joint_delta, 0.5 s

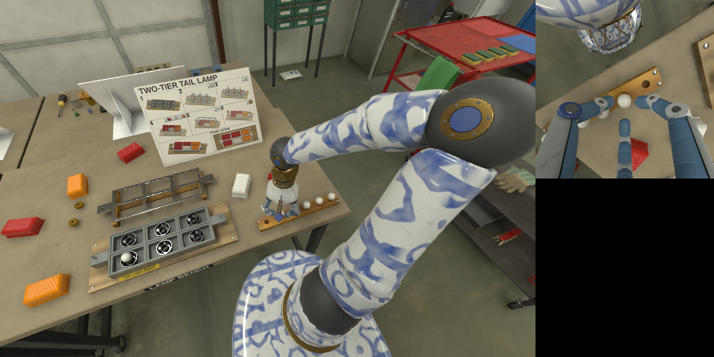R joints 73 27 82 139 -40 44 3, 347 -1 926, 0 0 -100, 81 59 0, 35, tips 0 -26 147, 22 13 146, -22 13 146. Torso joints 531. Base. Camera 12 131 1548, 59 -16 -79, -26 -97 0

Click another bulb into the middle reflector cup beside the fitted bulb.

R420518405509445458541500i500500500m500500500 B500500500
